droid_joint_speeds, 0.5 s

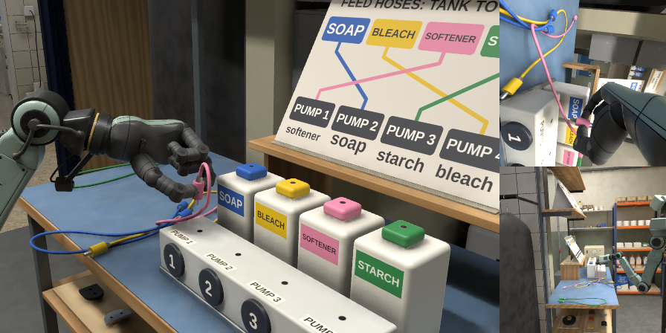R joints -28 9 136 0 -74 -67, 590 234 146, 86 -17 -48, 25 96 10, 3, tips 22 40 128, 25 70 131, 9 54 75, -13 52 67. Torso joints 546. Base. Camera 904 -453 443, -31 89 -32, 94 33 0

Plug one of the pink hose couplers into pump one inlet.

[0.05, -0.11, -0.06, 0.06, 0.17, -0.11, 1.00, -0.001, -0.020, 0.012, -0.004, 0.018, 0.014, 0.000, 0.004, -0.005, 0.000, 0.000, -0.002, 0.000, 0.000, 0.000, 0.000]
